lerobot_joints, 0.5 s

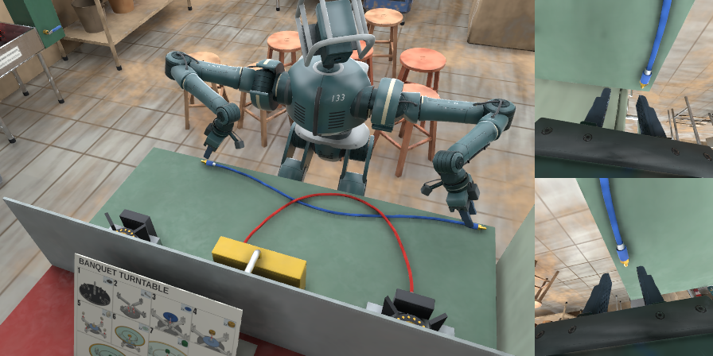R joints 136 70 -133 141 -91 104 -26, 287 -350 70, 0 -46 -89, 100 0 0, 40. L joints 48 98 -44 124 -112 103 -73, 322 521 87, 5 52 -85, -99 12 2, 40. Torso joints 252. Base. Camera 1233 281 1033, -65 -28 -71, -36 93 -4
{"right_j1.pos": 136.1, "right_j2.pos": 69.7, "right_j3.pos": -132.8, "right_j4.pos": 141.4, "right_j5.pos": -91.3, "right_j6.pos": 104.4, "right_j7.pos": -25.5, "right_grip.pos": 36, "left_j1.pos": 48.2, "left_j2.pos": 97.6, "left_j3.pos": -43.7, "left_j4.pos": 123.8, "left_j5.pos": -112.4, "left_j6.pos": 102.8, "left_j7.pos": -72.6, "left_grip.pos": 37, "t1.pos": 252.4, "forward.pos": 0.0, "left.pos": 0.0, "turn_left.pos": 0.0}

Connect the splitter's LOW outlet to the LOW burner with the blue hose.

{"right_j1.pos": 136.3, "right_j2.pos": 69.8, "right_j3.pos": -132.7, "right_j4.pos": 141.4, "right_j5.pos": -91.2, "right_j6.pos": 104.6, "right_j7.pos": -25.6, "right_grip.pos": 36, "left_j1.pos": 62.0, "left_j2.pos": 102.0, "left_j3.pos": -59.1, "left_j4.pos": 123.6, "left_j5.pos": -110.4, "left_j6.pos": 100.8, "left_j7.pos": -71.4, "left_grip.pos": 37, "t1.pos": 251.6, "forward.pos": -0.2, "left.pos": -0.1, "turn_left.pos": 0.0}
